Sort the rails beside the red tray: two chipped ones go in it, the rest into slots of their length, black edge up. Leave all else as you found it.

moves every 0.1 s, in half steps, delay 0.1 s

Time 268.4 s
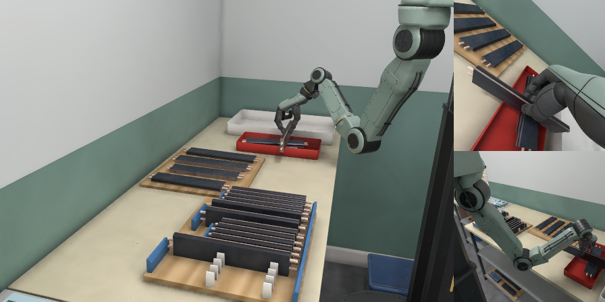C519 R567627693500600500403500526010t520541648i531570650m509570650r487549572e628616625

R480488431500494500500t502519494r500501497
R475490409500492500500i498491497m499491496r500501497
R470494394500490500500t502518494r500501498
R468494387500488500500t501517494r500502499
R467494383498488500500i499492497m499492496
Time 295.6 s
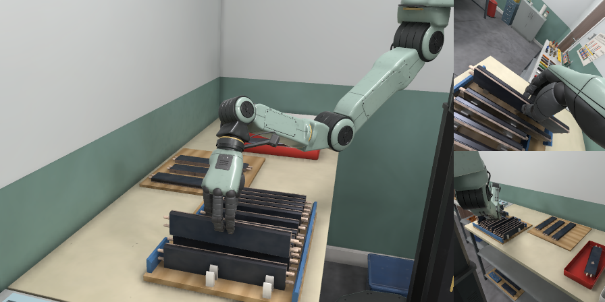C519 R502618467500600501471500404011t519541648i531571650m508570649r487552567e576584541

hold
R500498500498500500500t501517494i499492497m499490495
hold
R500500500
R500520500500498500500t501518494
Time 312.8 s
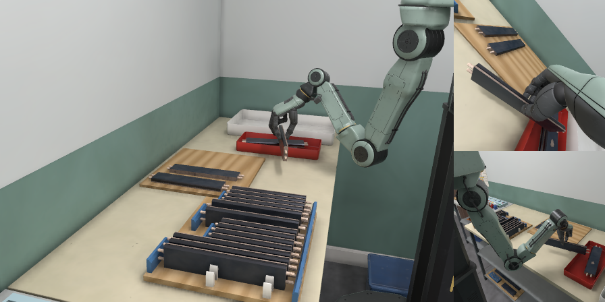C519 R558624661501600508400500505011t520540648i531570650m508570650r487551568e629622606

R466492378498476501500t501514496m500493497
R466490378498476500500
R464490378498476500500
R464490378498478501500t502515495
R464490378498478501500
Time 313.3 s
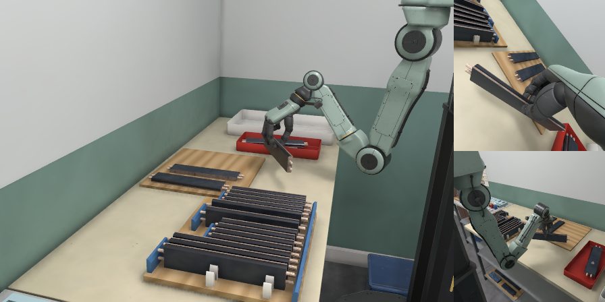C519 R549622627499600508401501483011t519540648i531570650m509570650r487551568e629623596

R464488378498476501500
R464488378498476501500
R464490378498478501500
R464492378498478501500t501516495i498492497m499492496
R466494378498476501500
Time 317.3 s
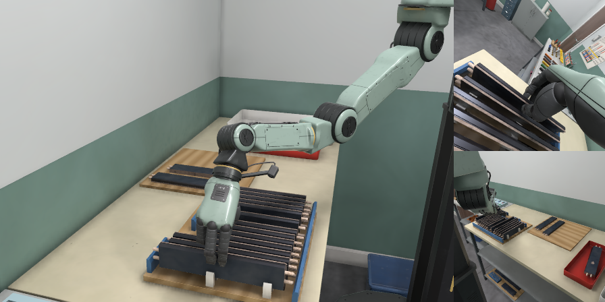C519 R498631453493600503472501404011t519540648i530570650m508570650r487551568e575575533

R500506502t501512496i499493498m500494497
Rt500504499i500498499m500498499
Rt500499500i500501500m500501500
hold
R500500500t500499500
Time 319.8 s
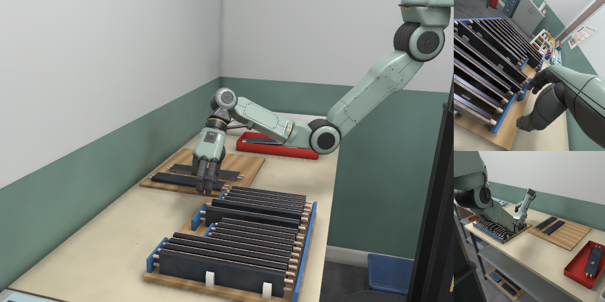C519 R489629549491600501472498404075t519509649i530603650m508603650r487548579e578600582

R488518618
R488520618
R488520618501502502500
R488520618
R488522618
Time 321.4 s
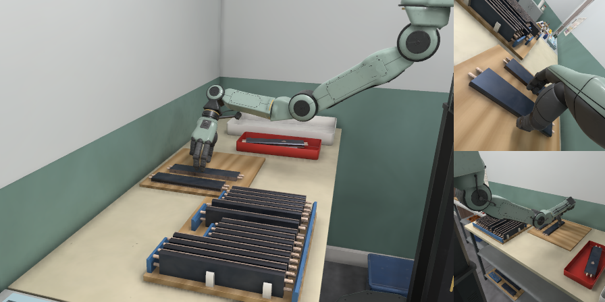C519 R481640622489599500472497404075t519509649i530603650m508603650r487548579e570583618

R502534500t500506500i500495500m500495500
R500532502i500495500m500495500
R500522502t500504500i500495500m500495500
R500512500t500504500i500495500m500495500
Ri500495500m500495500
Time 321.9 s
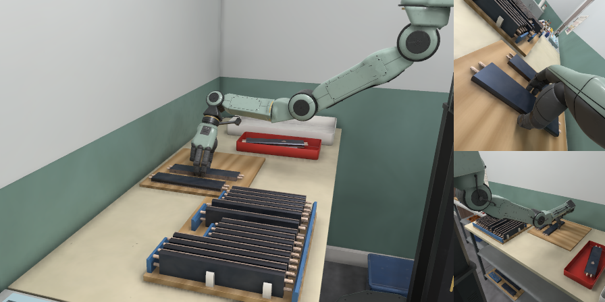C519 R482647622489599500472497404063t519515649i530597650m508597650r487548579e570583618

Rt500504500i500501500m500501500
Rt501505500m500502500
hold
Rt500505500
Rt500505500
R500502498
R500498498t500505500
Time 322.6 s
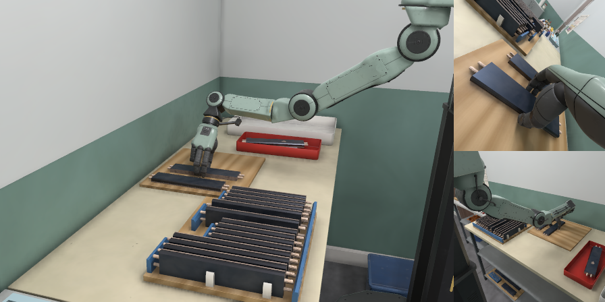C519 R482647622489599501472498404061t519517649i530597650m508596650r487548579e570583618

R502492499t500505500
R505486503500502500500t501502499i500499500m500498499
R512484509500508500500t501508499i500495500m500494499r500500498
R529486524500514500500t501514498i500491500m500491499r500500496
R547488536500520500500t501511498i500493499m500495499
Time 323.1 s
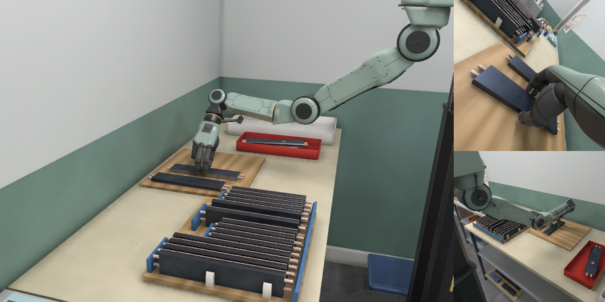C519 R484644623489599501468497405051t520524648i530595650m508593649r487548578e572586618

R559490545500526500500t500509498i500492499m500494499r500500496
R552492541500524500500t500508499i500492499m500494499r500500497
R528498521498514500500t500507499m500494499r500500497
R505500503t499492503i500502501m500502502r500500506
R499502498500500498500t499493503i500500501m500500502
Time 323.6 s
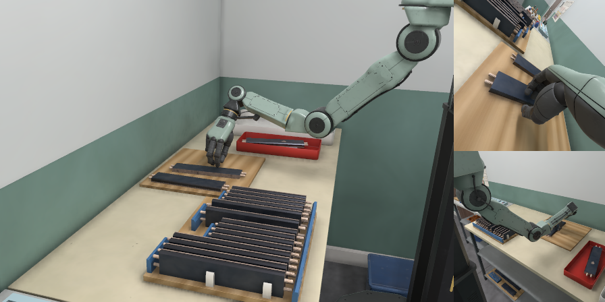C519 R495642632489599502452497412027t520538646i530584649m508584648r487549573e585599619

R498500500t499497502i500498501m500498502
Rt500504500i500496500m500495500
Rt500506500i500495500m500495500
Rt500505500i500495500m500495500
Rt500504500i500495500m500495500
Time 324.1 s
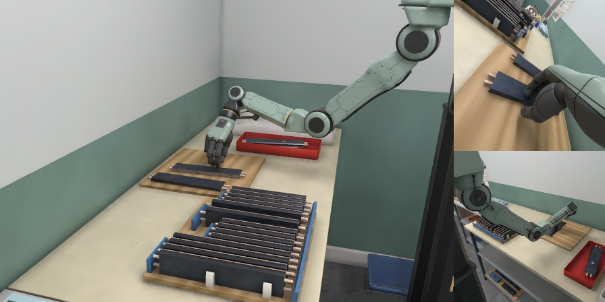C519 R495642632490599502452497412028t520535649i530582650m508581650r487549580e585598619

Rt500504500i500495500m500495500
Rt500504500i500495500m500495500
Rt500504500i500495500m500495500
Rt500504500i500495500m500495500
Rt500504500i500495500m500495500
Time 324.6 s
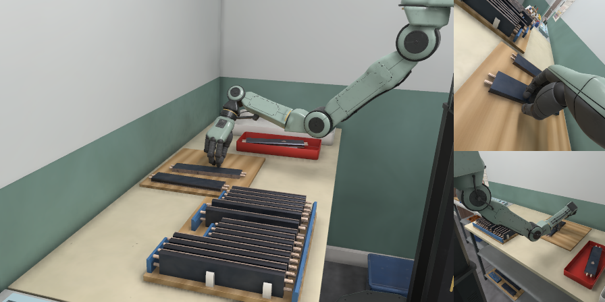C519 R495642632490599502452497412012t520542649i530573650m508572650r487549580e585598619

Rt500504500i500495500m500495500
Rt500505500i500495500m500494500
Rt500505500i500494500m500494500
Rt500497500i500502500m500503500
R500496498t500492500i500507500m500508500
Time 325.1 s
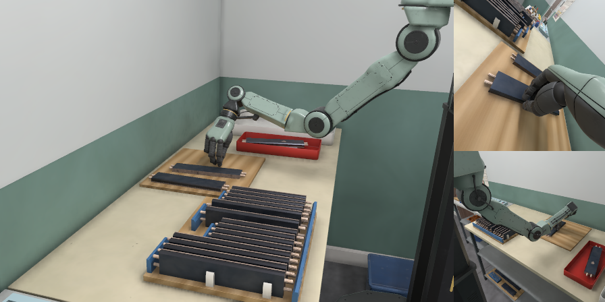C519 R495642632490599502452497412000t520548649i531565650m508564650r487549580e585598619

R497494497500498500500t499488500i500512500m500512500
R485494492500490500500t500488500i500511500m500511500
R475494486500482500500t500488500i500511500m500511500
R464494479500474500500t500488500i500511500m500511500
R459496476500470500500t500489500i500511500m500511500
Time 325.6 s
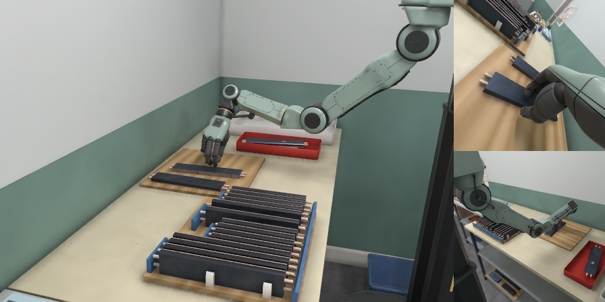C519 R491641629490599501461497408031t520531649i531581650m508581650r487549580e581595619

R464496479500474500500t500489500i500511500m500511500
R477496484500482502500t500489500i500511500m500511500
R489496493500492502500t500488500i500511500m500511500
Rt500489500i500510500m500510500
hold
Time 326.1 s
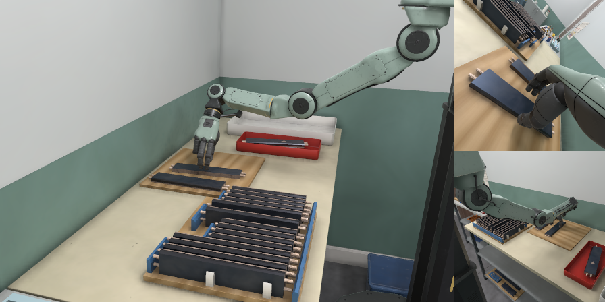C519 R484640625489599499478497403066t519514649i531599650m508599650r487549580e570582620

hold
hold
hold
R500518498t500502500m500498500
R500536498t500505500i500496500m500495500
R500536498
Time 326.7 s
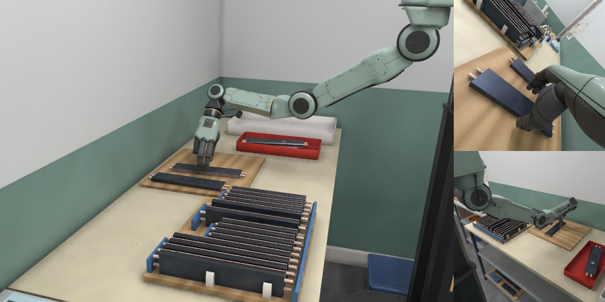C519 R484640625489599499477497403075t519509649i531603650m508603650r487549580e570582620

R500524500t500504500i500496500m500495500
R500512500t500504500i500496500m500495500
Ri500496500m500494500
Rt500504500i500495500m500494500
Ri500495500m500499500
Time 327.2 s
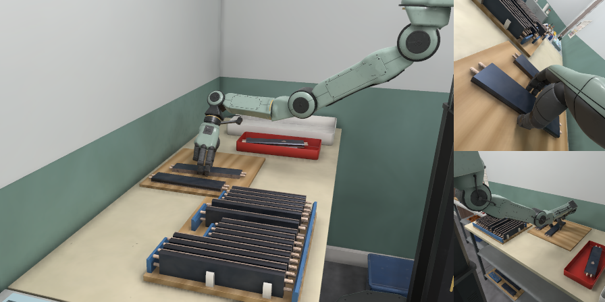C519 R484647625489599500477497403063t519514649i531597650m508595650r487549580e569581620

Rt500504500i500495500
Rt500505500i500495500
Ri500498500
Rt500501500m500499500
R500498498t500508499i500496499m500496499r500500499
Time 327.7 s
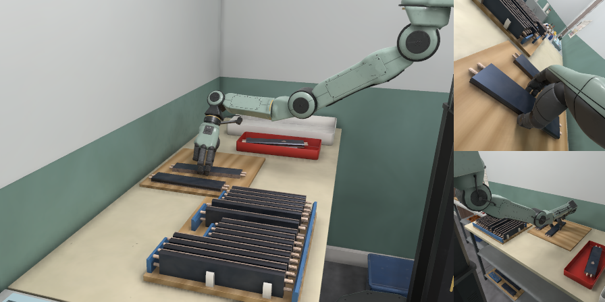C519 R484647625489599500477497403059t520515649i531591650m508594650r487549580e570581620

R502492500t500515498i499493499m500492498r500500496
R509484506500504500500t501519497i499491498m500491497
R519480515500510500500i499490499m500492498r500500496
R537482527500516500500t501519497i499488498m499490498r500500497
R549484537500524500500r500500497
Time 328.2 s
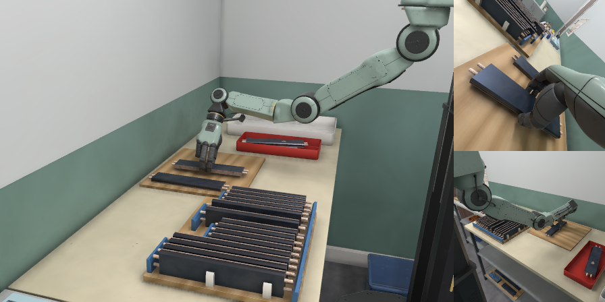C519 R487644627489599500472497404055t520517648i531591650m508591649r487549575e573585620

R559488543500528500500t501519498i499489498r500500497
R565490547500532500500m500491498r500501497
R568490550498534500500
R578488558498538500500r500501497
R588486569500544498500
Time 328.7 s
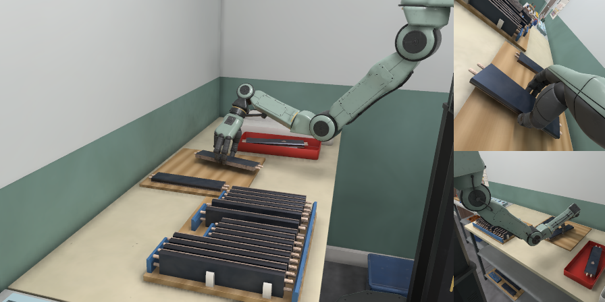C519 R505640640489599503445497417055t519517649i530590650m508591650r487550571e591602620

R594486572500548498500
R596484573500548498500r500501498
R597486573500548498500
R595486575500548498500
R595488575500548498500
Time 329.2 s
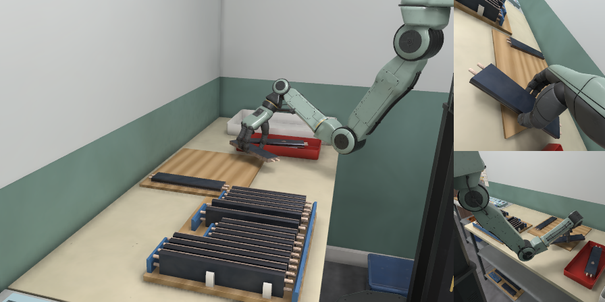C519 R531636660492599507413497450055t519517649i530590650m508591650r487551567e612614619

R595488575500548498500
R595488575500548498500
R595490575502548499500
R593492574502548499500
R592494572500546498500
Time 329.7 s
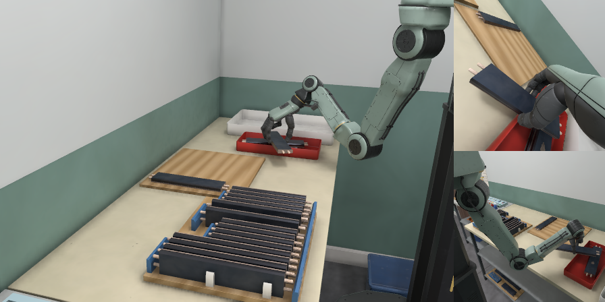C519 R558633681496599510400496495055t519517649i530590650m508591650r487551567e627618617

R579496565500540498500
R565500553500534498500
R544508538501524496500
R527516523503514497500
R512520511502506499500
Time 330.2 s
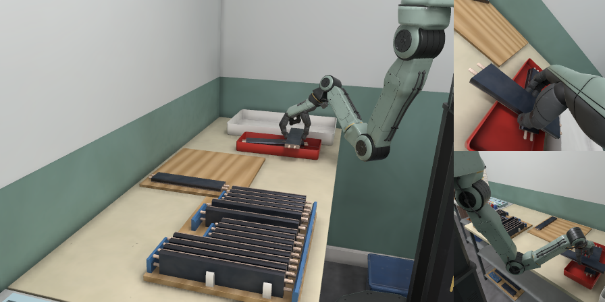C519 R577634695500599510404497526055t519517649i530590650m508591650r487551567e634620616

R503522503
R500518500
R500512500
hold
R500502500
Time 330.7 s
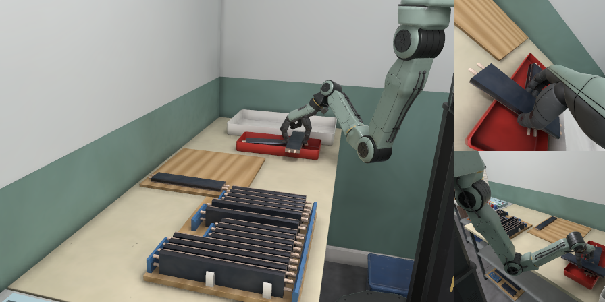C519 R578638696500599511404497528055t519517649i530590650m508591650r487551567e635621614

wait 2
R502502499t501511499i500494499m500495499
R504502499t500501500i500499500m500499500
R504500499497498503500t500499500i500501500m500501500
R504500499496498507500
R506498501499500520500t501500500i500501500m500501500
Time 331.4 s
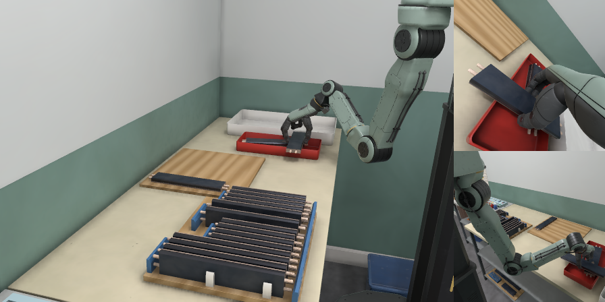C519 R578638696499600510404496527058t519515649i531591650m508592650r487551567e635621614

R508496500502500533500t500499500i500501500m500501500
R513498497503498540500t500496500i500505500m500505500
R517500496505498540500t500496500i500508500m500506500r500498505
R511500498504500528500t500499500i500506500r500499506
Rt500502500i500502500r500499506
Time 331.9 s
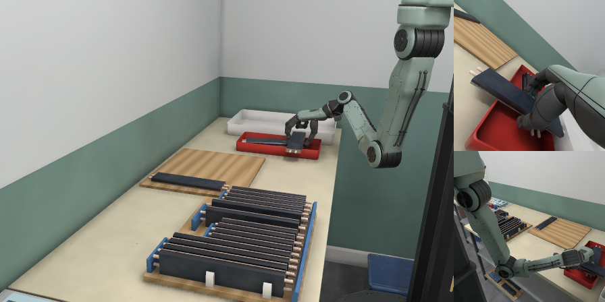C519 R580638695468594512409466525068t519511649i531598650m508597650r487549570e642623607

R500502500r500499507
Rr500499506
hold
Rr500500502
R506500499502498509500t500503500i500497500m500496500
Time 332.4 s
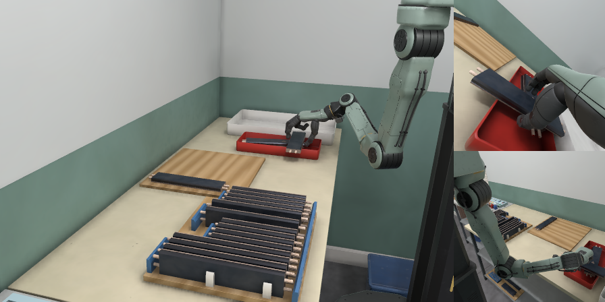C519 R580638695466593512410464525066t519513649i531599650m508598650r487548579e642623605

R517504496504496526500t500507500i500493500m500493500r500500501
R526508494506496536500t500510500i500490500m500490500
R524510494507498541500t500510500i500495500m500495500
R515514496509498539500t500503500i500495500m500495500
R509518498508500533500t500503500i500497500
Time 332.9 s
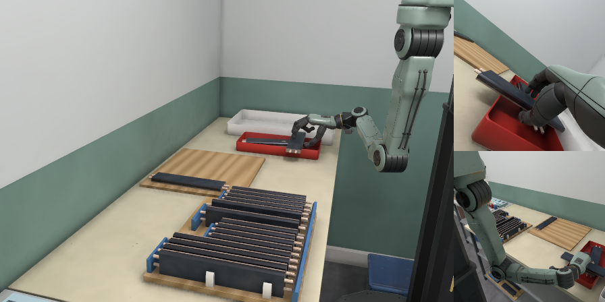C519 R584639694441579515423439520047t520524649i531590650m508589650r487548580e645624600

R500514500508500527500t500503499i500496499m500497499r500500499
R491510502505500522500t500501500i500499500m500499500r499500500
R487508503503500513500t500502500i500499500m500499500r499500500
R487504503t500499500i500501500m500500501r500500501
R491488502500500502500
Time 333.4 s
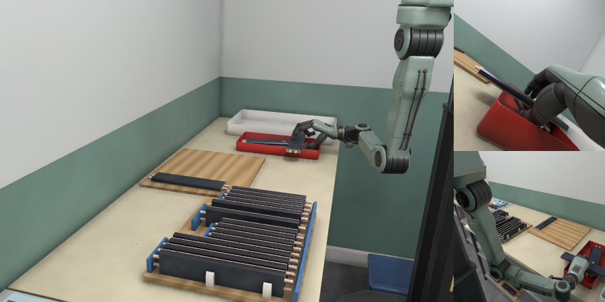C519 R583641695426565519437424516042t520526649i531587650m508586650r486548579e646625598

R496468501
R496454501
R491452502t500501500
R487456503500500498500
R483464504499500494500
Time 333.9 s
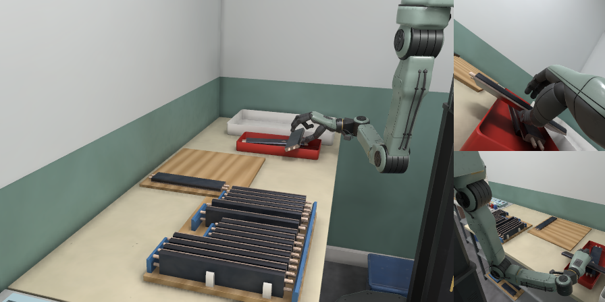C519 R580632695426565519438424517043t519524649i531587650m508586650r486548580e645625598

R476474505496500483500t500502500
R474486506490500465500
R476494506487500452500
R475498508486500447500
R473500508487500445500
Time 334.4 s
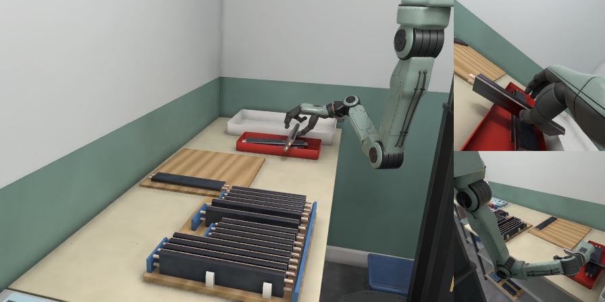C519 R575628697449585513418447522042t520526649i531587650m508586650r486548580e643623606

R471502507485500443500t500499500
R469504509484500440500
R471502507488500450500
R480498505493500469500
R491498502497500487500
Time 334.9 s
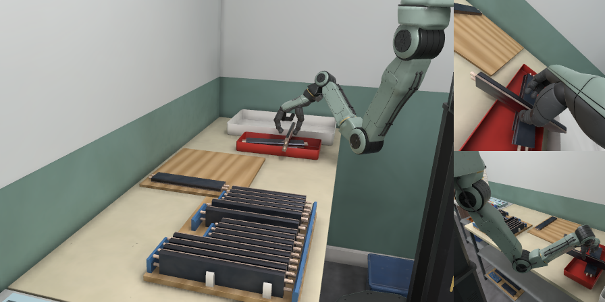C519 R569629698496600500403496526042t520525649i531587650m508586650r486548580e630616625

hold
hold
hold
hold
hold
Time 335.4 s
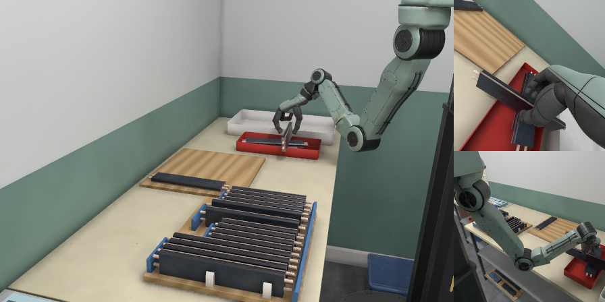C519 R568629698500600500403500526042t520525649i531587650m508586650r486548580e628615627

hold
R500500500500500498500
hold
hold
hold
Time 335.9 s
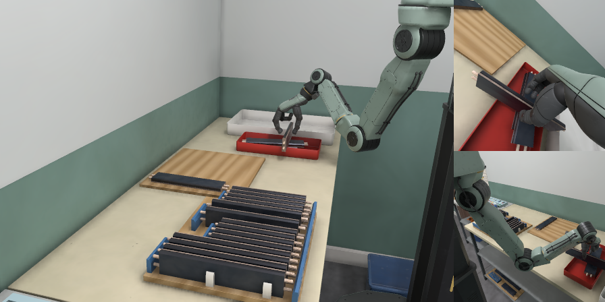C519 R568629699500600500403501526042t520525649i531587650m508586650r486548580e628615627

hold
hold
hold
R507498498t500501500m500498499
R514496495t500505500i500496500m500494499
R511498497t500508500i500493500m500491500
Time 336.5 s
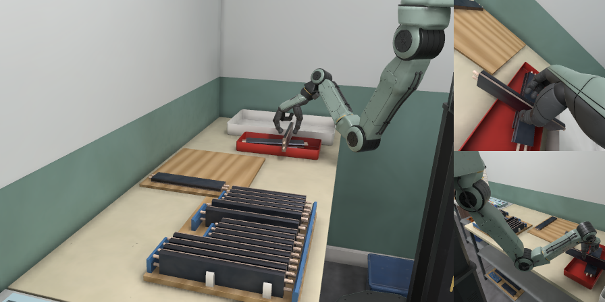C519 R569629698500600500403501526041t520526649i531587650m508585650r486548580e628615627

Rt500510500i500490500m500489500
Rt500511500i500489500m500489500
Rt500510500i500489500m500495500
Rt500502499i500499500m500498499r500500499
Rt501511496i499496498m499493497r500500497
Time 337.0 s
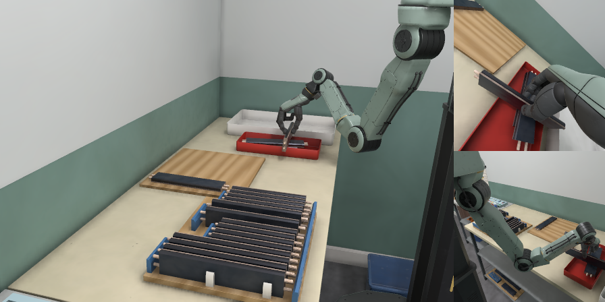C519 R570629698500600500403500526014t520539649i531572650m508573650r486548580e629615627

Rt502522491i498491496m499487494r500500496
Rt503527489i498487495m499485493r500500496
Rr500500496
Rt502526490i498487495m499485493r500500497
R500492500r500500497
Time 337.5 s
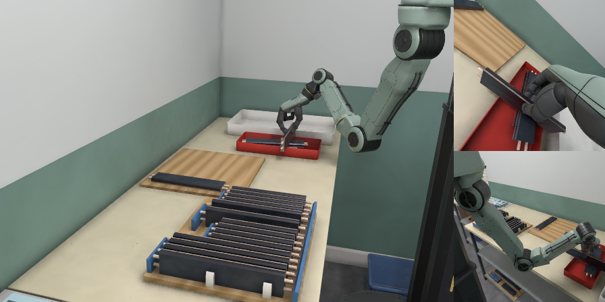C519 R570629698500600500403501526010t520542647i530572649m508571649r487548575e629615627

R500486498r500501497
R495484488502498500500
R487486476500496500500r500501497
R478488456500494500500
R469488435500492500500t502525490r500501497
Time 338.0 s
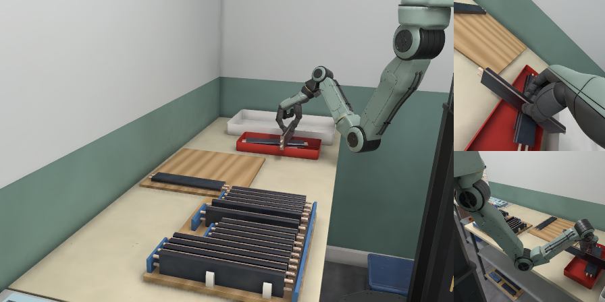C519 R568626694500600500403500524010t520542647i530572649m508571649r486550570e628615626

R458492411500490500500
R451494396500486500500
R451494389498484500500t501525490r500501499
R451494387498484500500
R454494386498482501500
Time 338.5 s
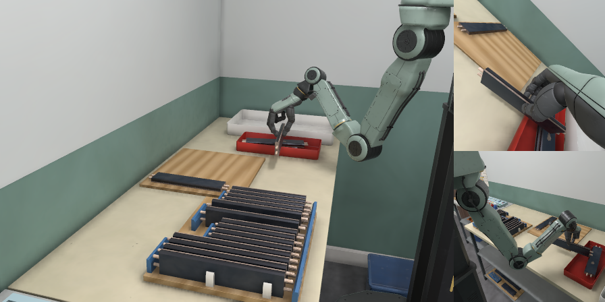C519 R556624668501600501401501512010t520542647i530572649m508571649r486551567e626619615

R456494386498480501500
R456492386498478500500
R458492385498476500500
R459492383498476501500
R461492381498476501500
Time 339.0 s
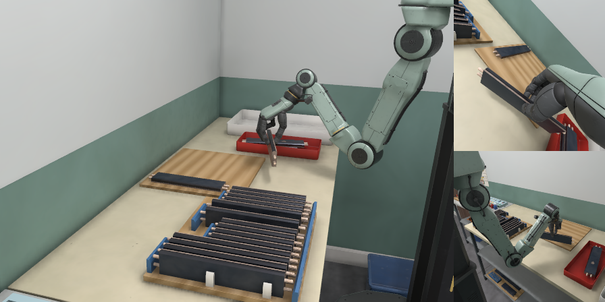C519 R544622636501600501400501492010t520542647i530572649m508571649r486551567e624621604

R465492382498474501500
R465490382498472501500
R465490382498470501500
R467490381498468500500
R472492380498468500500t500524490
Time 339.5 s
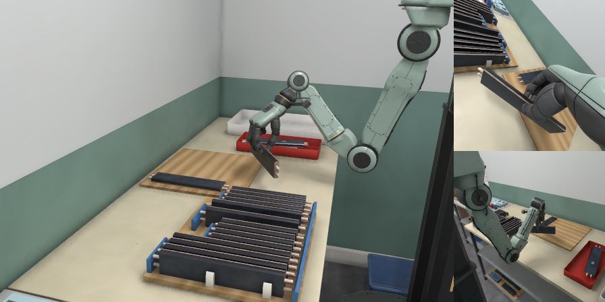C519 R534620603500600501406501466010t520542647i530572649m508571649r486551567e619621596

R472492380498468501500
R474492378498466501500
R476492379498464501500
R478494379498462501500
R478498379498460500500
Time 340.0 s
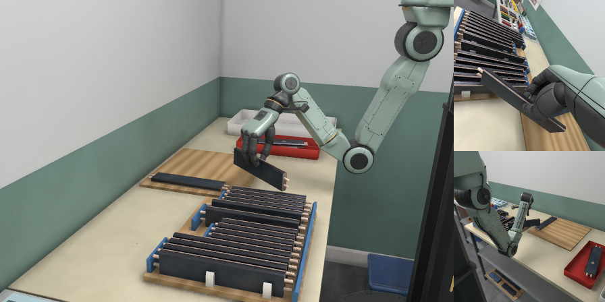C519 R527618569500600501422501438010t520542647i530572649m508571649r486551567e611619588

R480498378498460500500
R483498376498460501500
R484498379498458501500
R487498384498458501500
R490498397498464501500
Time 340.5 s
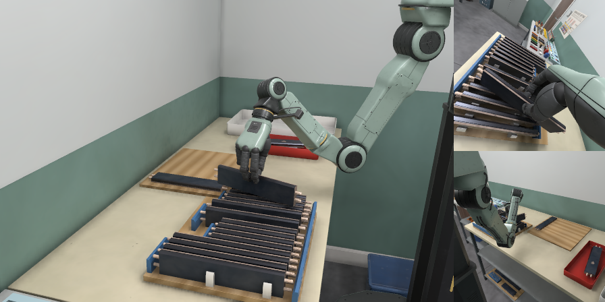C519 R522618535500600501452501412010t520542647i530572649m508571649r486551567e600614577

R492498416498470501500
R493498443498478501500
R495498468498486500500
R499498485
hold
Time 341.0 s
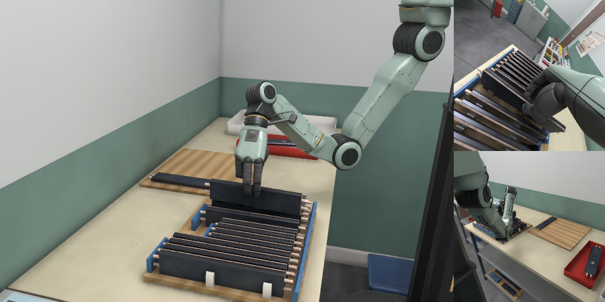C519 R521618518500600501472501404010t520542647i530572649m508571649r486551567e592609569

hold
hold
hold
hold
R498498501
hold
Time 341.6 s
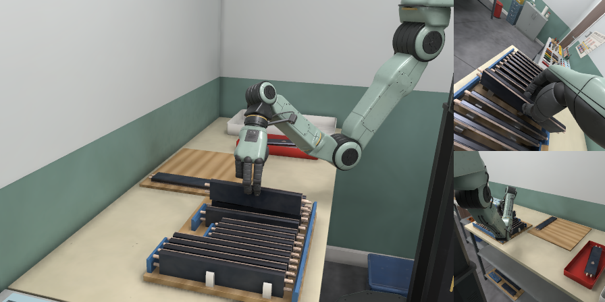C519 R521618518500600500472500404010t520542647i530572649m508571649r486551567e592609569

R500498502
hold
hold
R502524499498494501500
R504550499498488501500
R504548501498490500500t499524491m499484492
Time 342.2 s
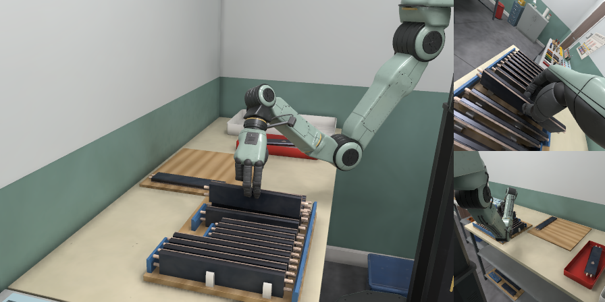C519 R521622518500600500475500403010t520542647i530572649m508571649r486551567e593609569

R502530500
R500520500
R500516500
R500512500
R500508500
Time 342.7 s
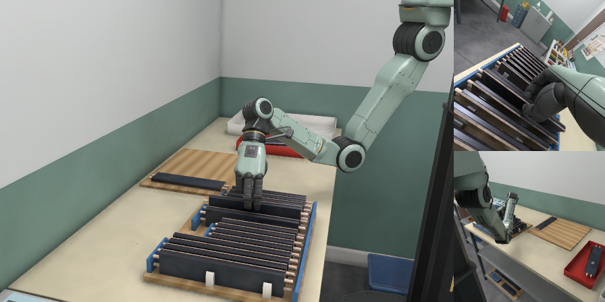C519 R521630518500600499478499402010t519542647i530572649m507570649r486551567e596611571

Rt500524491i499488496m500485493
hold
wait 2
Rt500523492i498489496m500486493
R502498500
Rt499522492
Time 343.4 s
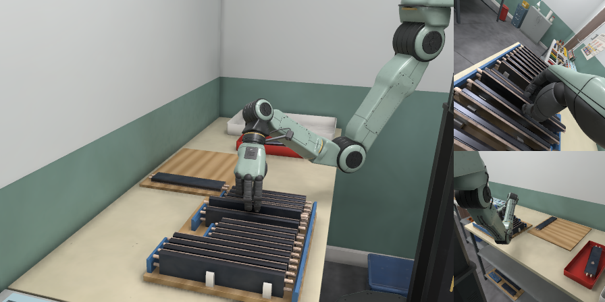C519 R521631518500600499478499403010t519541648i530571649m508570649r486551567e596612571

R502498499i499490496m498487494
Rt499521492
hold
R500500500t499516495i499493498m500490496
Rt500505499i499498500m500497499
R500502500t501500500i500501500m501500500
